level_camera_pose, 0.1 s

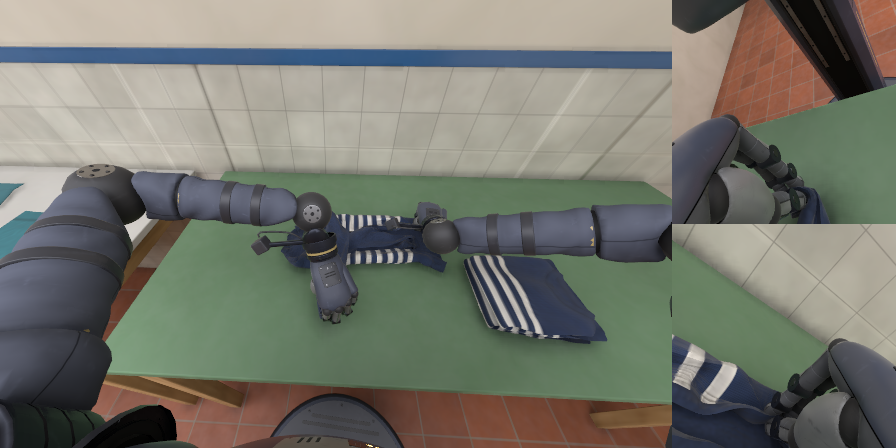R 249 493 476, 10 93 36, 24 -38 89, 0, tips 15 40 125, 22 51 126, 6 49 126, -13 47 122, -28 49 109. L -17 472 199, 0 100 0, -39 0 92, 0, tips 19 -40 125, 23 -53 126, 8 -50 126, -13 -47 121, -27 -49 109. Head 7 46. Camera 520, 0 72 70, 100 0 0
R562623369510593536524462589000t500500500i500500500m500500500r500500500l500500500 L496618300500600500461500592000t500500500i500500500m500500500r500500500l500500500 E500500

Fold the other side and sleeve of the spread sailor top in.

R562623369510593536524462589001t504535482i497480491m499489494r500501500l500501500 L496621300t501464481i496519491m496512494l500499500
